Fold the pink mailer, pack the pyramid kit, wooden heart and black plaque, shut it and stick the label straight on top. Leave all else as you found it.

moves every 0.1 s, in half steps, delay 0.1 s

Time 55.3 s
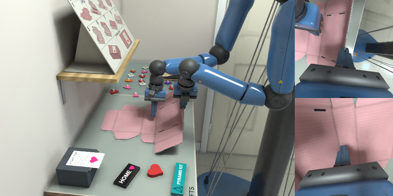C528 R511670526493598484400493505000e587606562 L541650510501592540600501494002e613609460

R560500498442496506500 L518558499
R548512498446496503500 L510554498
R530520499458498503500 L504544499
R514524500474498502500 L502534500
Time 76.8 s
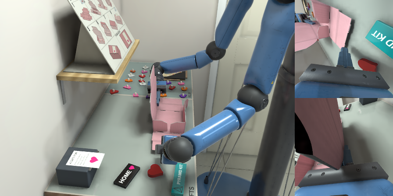C528 R512665545494544411401508510006e585606578 L515666456481562576494577436000e590608454

R499482504486500498500 L499512520
L504510538
L508508545
R500504500 L510506547
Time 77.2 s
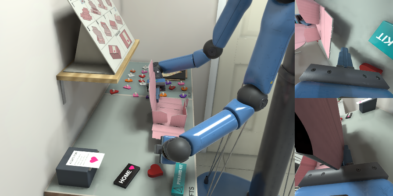C528 R511661546495535407401511509006e583605580 L515669461482562576493577436000e591608456

R500518498508500499500 L511504541
R499530494515500495500 L508500535
R499528494516500497500 L505488530
R499520494514500500500 L505478530502500500540
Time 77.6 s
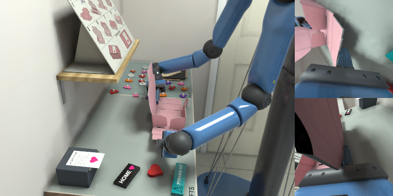C528 R511664545496541409401512510006e582605579 L517670470482562576493576436000e596609459

L504470534500500500540
L504468538500500500540
R500504500 L505470542500500500540
L504472546502500500540
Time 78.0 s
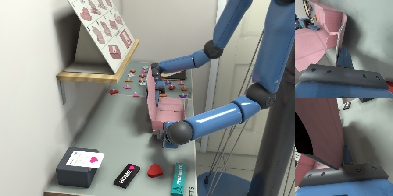C528 R511666545496546411401512511006e583605578 L518664477482562576494576436000e600609462

L504478548502500500540
L504484548498500500500
L512488545486502500500
L517490540476504500500
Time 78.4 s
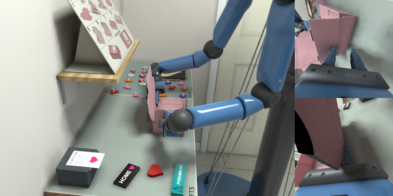C528 R511666545496546411401512511006e583605578 L519659488482563576494576435047e606609464

R504504499502500510500 L514496536468502501500
R508506497503502520500 L508500533466500504500
R509506494504502524500 L501508532468500503500
R509506494504500522500 L499520529468500503500
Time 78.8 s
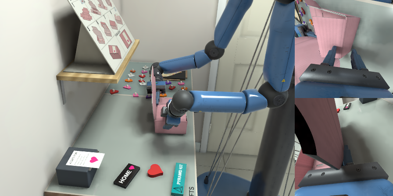C528 R512666545493547412401505511006e586606578 L522658495482578560492559420047e612609464

R505506495500500514500 L495530521467498508500
L492536512465496512500
L490538504468496514500
R504504497 L488536498468496515500
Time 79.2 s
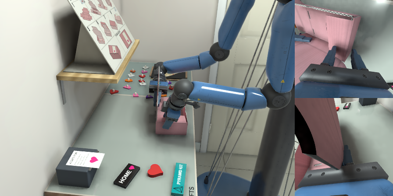C528 R513667545488549414401495511006e590607577 L521663500477590538490537407048e613609462

L486532490468496517500
L488528488473498519500
L492518491482498513500
hold
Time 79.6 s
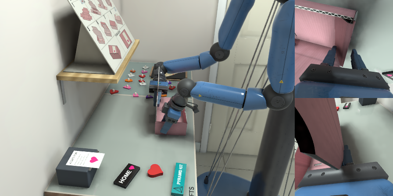C528 R513667545488549414401495511006e591607577 L519670499464592517489514402048e614609460

hold
hold
L498510502487494516500
L495512509475490535488
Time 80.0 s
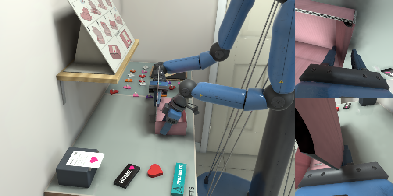C528 R513667545488549413401495511006e591607577 L518670498462591514490511401048e614609459

L491504508481494544500
L484496503491498542474
L487492496494502537500
L491492493497502533490
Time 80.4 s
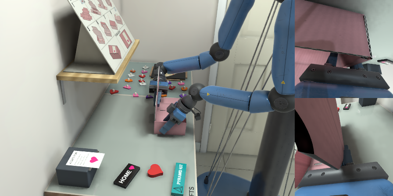C528 R513666545488548413401495511006e591607577 L517671500437578500494496400033e617608454

L491496493497500521490
L493498493496500511490
L495500493495498507490
hold
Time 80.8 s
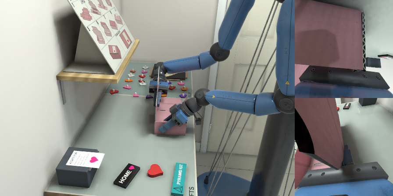C528 R513667545488549413401495511006e591607577 L516670499427569502493495400024e620607452

hold
L497504496493500505490
L497506494483500505491
L497510492470500505492
